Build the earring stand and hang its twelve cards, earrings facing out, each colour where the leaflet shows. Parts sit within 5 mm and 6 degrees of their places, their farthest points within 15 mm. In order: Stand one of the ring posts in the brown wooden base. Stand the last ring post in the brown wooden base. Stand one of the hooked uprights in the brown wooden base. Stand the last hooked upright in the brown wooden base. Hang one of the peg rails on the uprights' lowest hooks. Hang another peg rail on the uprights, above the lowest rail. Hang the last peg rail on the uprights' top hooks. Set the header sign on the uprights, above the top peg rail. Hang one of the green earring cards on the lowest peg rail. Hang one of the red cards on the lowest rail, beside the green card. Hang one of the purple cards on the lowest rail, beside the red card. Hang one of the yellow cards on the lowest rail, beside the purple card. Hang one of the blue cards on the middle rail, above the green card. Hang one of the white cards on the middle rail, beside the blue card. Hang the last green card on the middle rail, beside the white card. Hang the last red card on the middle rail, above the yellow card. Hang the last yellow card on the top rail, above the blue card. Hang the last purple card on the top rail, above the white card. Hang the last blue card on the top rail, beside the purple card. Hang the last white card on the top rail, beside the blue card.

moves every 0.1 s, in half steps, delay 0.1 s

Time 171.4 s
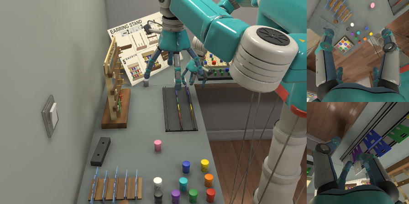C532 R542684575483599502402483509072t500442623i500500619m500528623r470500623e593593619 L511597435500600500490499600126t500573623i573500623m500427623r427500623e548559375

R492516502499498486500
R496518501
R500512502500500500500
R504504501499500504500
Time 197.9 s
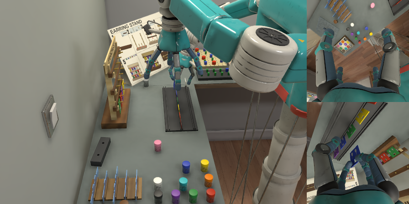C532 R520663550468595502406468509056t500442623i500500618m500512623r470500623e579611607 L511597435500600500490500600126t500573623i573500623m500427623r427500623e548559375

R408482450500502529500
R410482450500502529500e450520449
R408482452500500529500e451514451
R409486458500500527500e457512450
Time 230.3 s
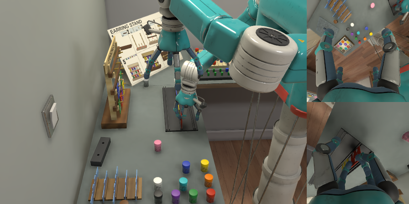C532 R527688514488599502401488509055t500442623i501500618m500511624r470500623e571637574 L511597435500600500490500600126t500573623i573500623m500427623r427500623e548559375

R480426531500500508500e482470532
R463438555501500516500
R446456575501500522500
R442470582499500525500
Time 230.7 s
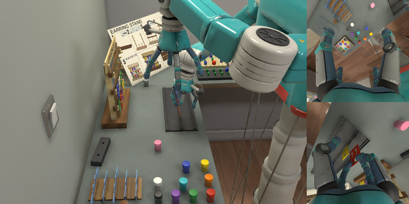C532 R522674520482598502402481509055t500442623i501500618m500511624r470500623e568631581 L511597435500600501490499600126t500573623i573500623m500427623r427500623e548559375

R440470584499502525500
R440470584501502524500
R440470584501502524500
R440470584499500525500
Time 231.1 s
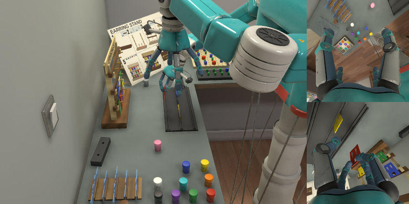C532 R509668538464593502407464509055t500442623i501500618m500511624r470500623e573624593 L511597435500600501490499600126t500573623i573500623m500427623r427500623e548559375

R440470584500500527500
R440472584501502526500
R440472582501502524500
R435474577499500523500
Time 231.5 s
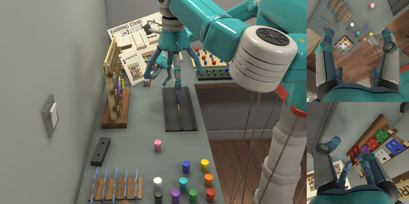C532 R494661559446584503417446510055t500442623i501500618m500511624r470500623e579616603 L511597435500600501490499600126t500573623i573500623m500427623r427500623e548559375

R432480566500500520500e496480511
R428490548501502514500
R427496530500502510500
R437504513
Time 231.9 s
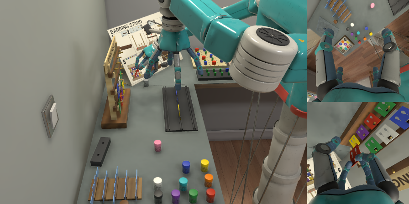C532 R480659571436577503423436510055t500442623i501500618m500511624r470500623e577614604 L511597435500600500490500600126t500573623i573500623m500427623r427500623e548559375

R454506504
R476502501
R494498499
R502496500
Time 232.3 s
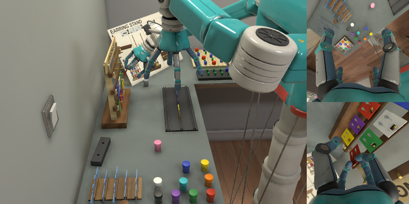C532 R470660573435576503425435510055t500442623i501500618m500511624r470500623e570615600 L511597435500600501490499600126t500573623i573500623m500427623r427500623e548559375

hold
R502496500500500502500
R500496500501500504500
R500496500501500506500
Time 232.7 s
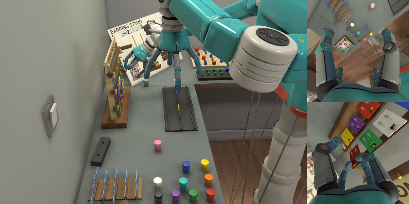C532 R469660573435576503425435510055t500442623i501500618m500511624r470500623e570615599 L511597435500600500490500600126t500573623i573500623m500427623r427500623e548559375

R500496500502500508500
R498498500502500510500
R494500501
R488500501
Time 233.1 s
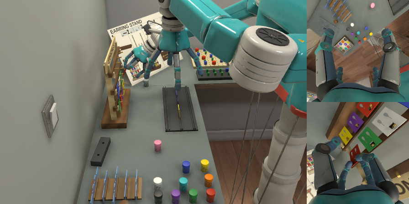C532 R469660573431572504429431509055t500442623i501500618m500511624r470500623e572616599 L511597435500600500490499600126t500573623i573500623m500427623r427500623e548559375

R484498501500500502500
R486500501
hold
hold
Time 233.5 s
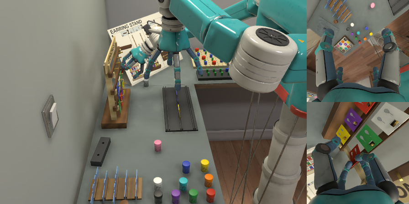C532 R465661573430571504430430509055t500442623i501500618m500511624r470500623e569616597 L511597435500600501490499600126t500573623i573500623m500427623r427500623e548559375

R502496500
hold
Ri500500501m500506500
Ri500500502
Rm500506500
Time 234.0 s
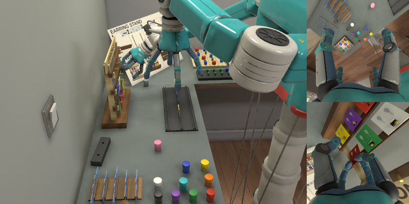C532 R465660573430571504430430509056t500442623i501500618m500512624r470500623e569616597 L511597435500600500490500600126t500573623i573500623m500427623r427500623e548559375

Rm500506499
Ri500500499m500506499
Rm500506499
Rm500508500
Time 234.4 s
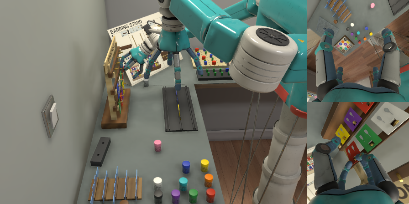C532 R465660573430571504430430509063t500442623i501500620m500519623r470500623e569616597 L511597435500600500490500600126t500573623i573500623m500427623r427500623e548559375

Rm500508500
Rm500506500
hold
hold
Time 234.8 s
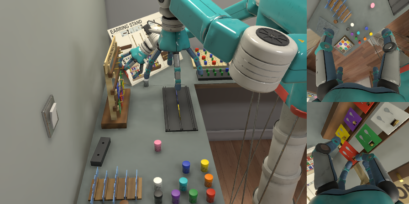C532 R465660573430571504430430509071t500442623i501500619m500527623r470500623e569616597 L511597435500600500490500600126t500573623i573500623m500427623r427500623e548559375

R500498500
R500498498503500503500
R497498497504502507500
R497500497504502511500
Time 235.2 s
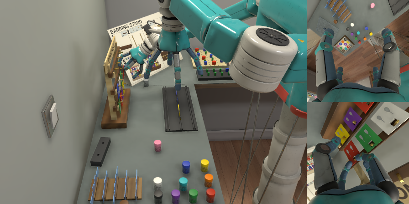C532 R465660573429570505430429509072t500442623i501500619m500528623r470500623e569617597 L511597435500600500490500600126t500573623i573500623m500427623r427500623e548559375

R496500499504502511500
R496500499504502511500
R498500498502502510500
R500498500501502506500
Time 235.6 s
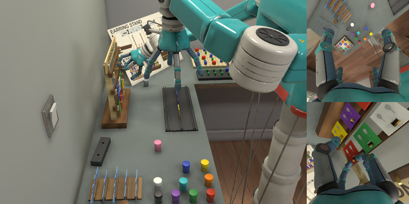C532 R464661573424564508436423507072t500442623i501500619m500528623r470500623e570620596 L511597435500600500490500600126t500573623i573500623m500427623r427500623e548559375

hold
hold
R502498500
R504498499
R520494500
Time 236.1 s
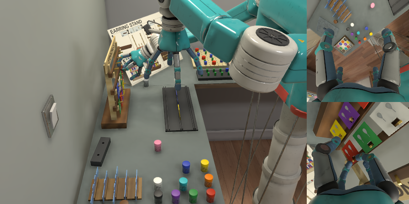C532 R463661573422562509438422507072t500442623i501500619m500528623r470500623e571621595 L511597435500600500490500600126t500573623i573500623m500427623r427500623e548559375

R541490500
R565484498
R582478493499500496500e553490540
R589484477499498488500e544486536
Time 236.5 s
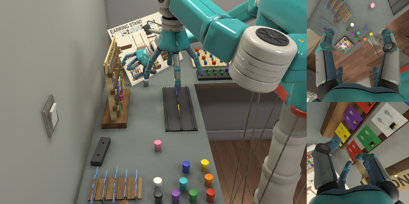C532 R473659572423563509438422507072t500442623i501500619m500528623r470500623e580621601 L511597435500600500490500600126t500573623i573500623m500427623r427500623e548559375

R587496459498498482500e529492520
R582508444497498474500
R578514436498498470500
R574516433498498470500
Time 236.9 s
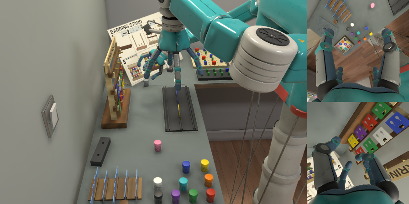C532 R490659564431572508429430508072t500442623i501500619m500528623r470500623e584620604 L511597435500600500490500600126t500573623i573500623m500427623r427500623e548559375

R574516433498498470500
R574516435497498468500
R574516435497498468500
R574518433498498470500
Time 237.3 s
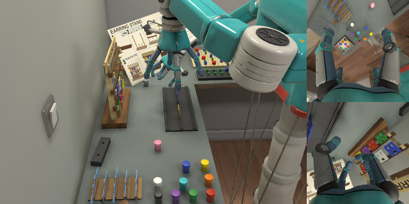C532 R506663550449586505415448508072t500442623i501500619m500528623r470500623e582623600 L511597435500600500490500600126t500573623i573500623m500427623r427500623e548559375

R574518433498500470500
R569524438498500470500
R560534446497498474500
R545550460498498480500
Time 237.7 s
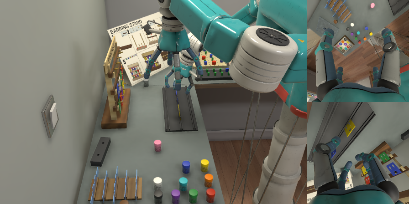C532 R523669534471596503405471508072t500442623i501500619m500528623r470500623e578630591 L511597435500600500490500600126t500573623i573500623m500427623r427500623e548559375

R530560475499500488500
R516554486499500494500
R507542494
R502522500
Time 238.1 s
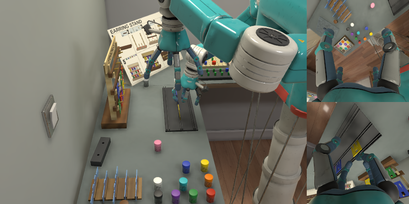C532 R529680529479598502403479508072t500442623i501500619m500528623r470500623e580634587 L511597435500600500490500600126t500573623i573500623m500427623r427500623e548559375

R502506500500500500500
hold
hold
R496502501501500494500
